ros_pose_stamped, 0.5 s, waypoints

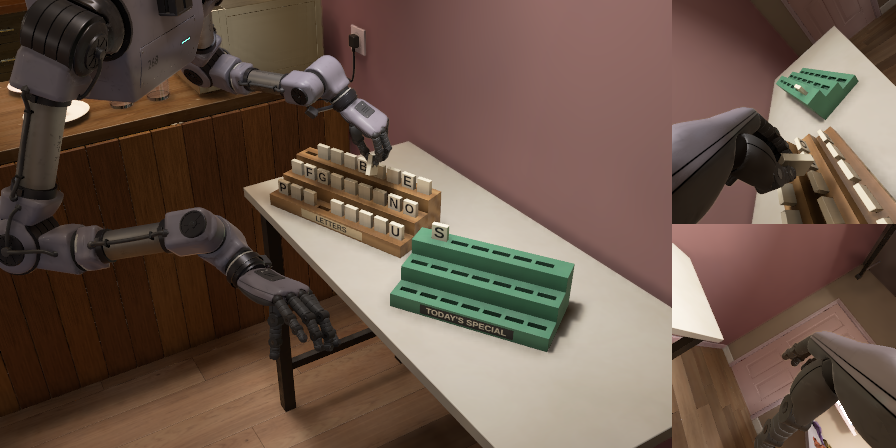R 421 -326 213, 38 -48 -79, 86 -13 49, 96, tips 15 -12 123, 26 105 124, 5 106 125, -16 106 122, -40 102 103. L 357 362 199, 12 17 -98, -94 35 -6, 8, tips 15 -35 124, 21 -58 125, 5 -58 125, -12 -42 56, -28 -39 52. Base. Camera 755 -1142 965, -27 81 -52, 96 29 -4
right_pose: {position: {x: 0.4213, y: -0.3264, z: 0.2134}, orientation: {x: 0.751, y: 0.575, z: 0.005, w: 0.325}}
right_gripper: {position: 0.0960}
right_thumb: {thumb_x: 0.0150, thumb_y: -0.0121, thumb_z: 0.1231}
right_index: {index_x: 0.0259, index_y: 0.1054, index_z: 0.1244}
right_middle: {middle_x: 0.0050, middle_y: 0.1063, middle_z: 0.1253}
right_ring: {ring_x: -0.0161, ring_y: 0.1062, ring_z: 0.1217}
right_little: {little_x: -0.0397, little_y: 0.1020, little_z: 0.1032}
left_pose: {position: {x: 0.3574, y: 0.3624, z: 0.1991}, orientation: {x: -0.569, y: 0.815, z: 0.036, w: 0.100}}
left_gripper: {position: 0.0075}
left_thumb: {thumb_x: 0.0149, thumb_y: -0.0355, thumb_z: 0.1244}
left_index: {index_x: 0.0214, index_y: -0.0582, index_z: 0.1249}
left_middle: {middle_x: 0.0050, middle_y: -0.0577, middle_z: 0.1254}
left_ring: {ring_x: -0.0117, ring_y: -0.0424, ring_z: 0.0563}
left_little: {little_x: -0.0276, little_y: -0.0394, little_z: 0.0516}
base: {forward: 0.0000, left: 0.0000, turn_left: 0.000}

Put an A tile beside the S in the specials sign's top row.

right_pose: {position: {x: 0.4219, y: -0.3265, z: 0.2138}, orientation: {x: 0.751, y: 0.575, z: 0.006, w: 0.324}}
left_pose: {position: {x: 0.4783, y: 0.2648, z: 0.1990}, orientation: {x: -0.180, y: 0.954, z: 0.017, w: 0.240}}
left_gripper: {position: 0.0000}
left_thumb: {thumb_x: 0.0157, thumb_y: -0.0462, thumb_z: 0.1207}
left_index: {index_x: 0.0214, index_y: -0.0535, index_z: 0.1233}
left_middle: {middle_x: 0.0050, middle_y: -0.0525, middle_z: 0.1233}
left_ring: {ring_x: -0.0115, ring_y: -0.0416, ring_z: 0.0568}
left_little: {little_x: -0.0271, little_y: -0.0386, little_z: 0.0522}
base: {forward: 0.0011, left: -0.0002, turn_left: -0.001}
